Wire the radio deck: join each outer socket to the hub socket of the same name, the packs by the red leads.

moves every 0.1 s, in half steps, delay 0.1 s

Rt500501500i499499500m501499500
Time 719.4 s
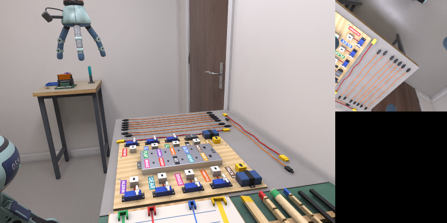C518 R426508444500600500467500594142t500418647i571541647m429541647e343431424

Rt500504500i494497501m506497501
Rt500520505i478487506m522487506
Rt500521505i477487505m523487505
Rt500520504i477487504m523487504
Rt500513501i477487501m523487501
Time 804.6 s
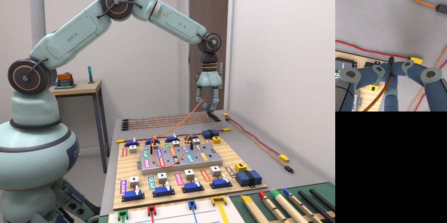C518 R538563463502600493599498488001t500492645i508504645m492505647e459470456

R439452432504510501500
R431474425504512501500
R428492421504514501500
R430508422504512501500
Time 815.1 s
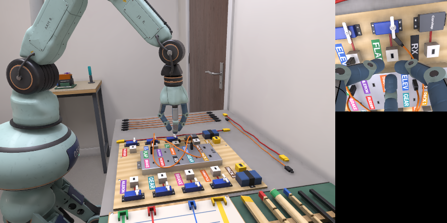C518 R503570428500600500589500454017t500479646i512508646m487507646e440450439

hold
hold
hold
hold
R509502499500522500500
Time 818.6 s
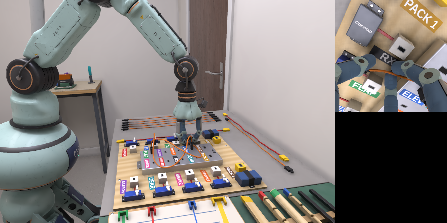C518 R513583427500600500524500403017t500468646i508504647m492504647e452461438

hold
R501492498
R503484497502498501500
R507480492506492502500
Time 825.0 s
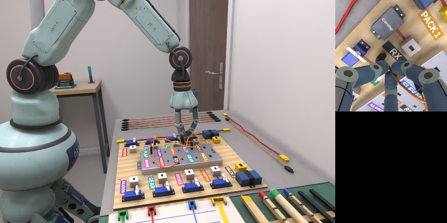C518 R511575430505600492546491412004t500488647i508505647m492504647e446455441

R503496497482500491500
hold
hold
hold
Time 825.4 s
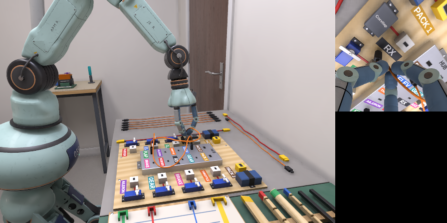C518 R512575429510598482545480413004t500487647i508505647m492504647e444453444

hold
hold
hold
R499504502
R497508501
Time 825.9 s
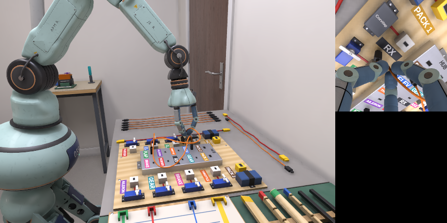C518 R512575429510598482545480413004t500487647i508505647m492504647e444453444

R497512503
R499512504
R499512504
R499512502
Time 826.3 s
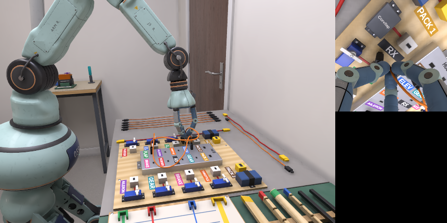C518 R511576430510598482545480413003t500489646i508505647m492504647e445454445

R499510502
hold
hold
hold
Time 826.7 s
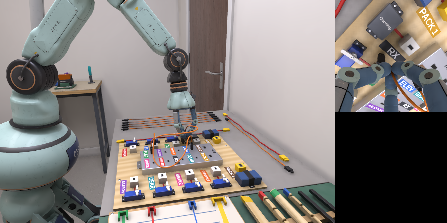C518 R511577430510598482545480413002t500491645i508505647m492504647e445454445

hold
hold
hold
R502492501502500501500
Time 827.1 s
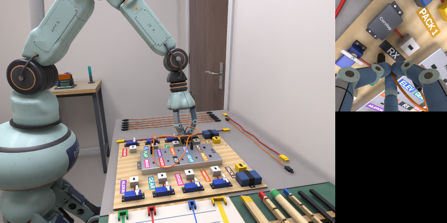C518 R511577430510598482545480413002t500491645i508505647m492504647e445454445

R504476501505500504500
R507460503512500507500
R510448506520500510500
R510448506523500512500
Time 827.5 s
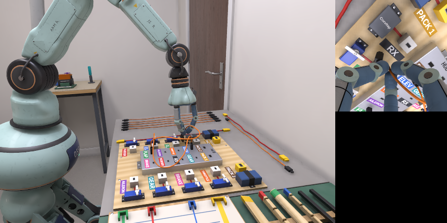C518 R512572431507599486546485412004t500488647i508504647m492504647e443453444

R510458506520500510500
R507478503511500504500
hold
hold
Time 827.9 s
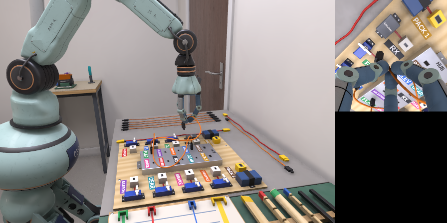C518 R513563433500600500547500411004t500488647i508504647m492504647e443452441

hold
hold
hold
hold
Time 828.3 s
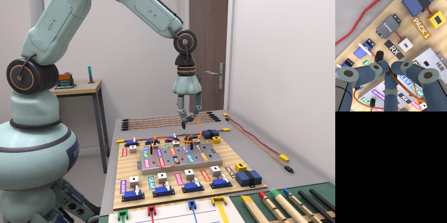C518 R513563433500600500546500411004t500488647i508504647m492504647e443452441

hold
hold
R517494526500522500500
R535490553500544500500
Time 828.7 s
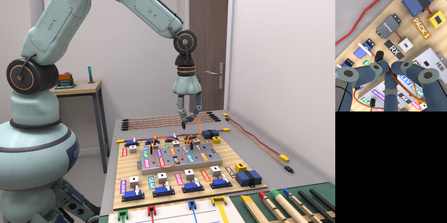C518 R513563432500600500546500411004t500488647i508504647m492504647e443452441

R545490570500556500500
R550492574500560500500
R552494575500562500500
R550498574500562500500
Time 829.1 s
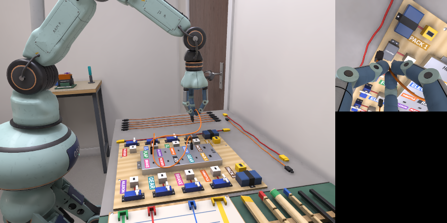C518 R522561446500600500510500400004t500488647i508504647m492504647e447456447

R550508574501562498500
R551516572501562498500
R550530570503560499500
R542542562503552499500
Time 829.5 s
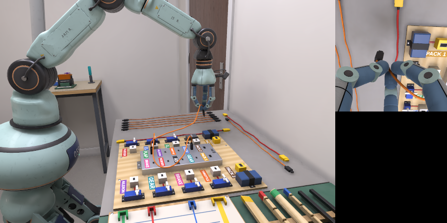C518 R533562462500600499463499407004t500488647i508504647m492504647e455465453

R526548543500536500500
R511546520500520500500
R501538503501508498500
R495530491
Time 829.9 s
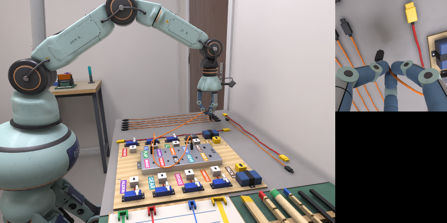C518 R539572472499600500439499421004t500488647i508504647m492504647e462475458

R488522487
R487518484
R487516484
R487518484
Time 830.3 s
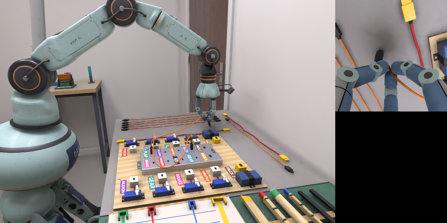C518 R538577470500600500438500422004t500488647i508504647m492504647e462475457

R489520485
R488522487
R490522487
R493520491
